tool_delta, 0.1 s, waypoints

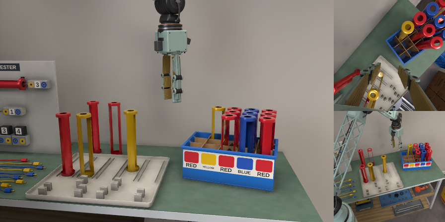R 18 202 1201, 2 100 1, 42 0 -91, 69. Base. Camera 1311, 0 22 98, 100 1 0

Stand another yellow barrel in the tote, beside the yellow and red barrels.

R471489498501497500500 B500500500
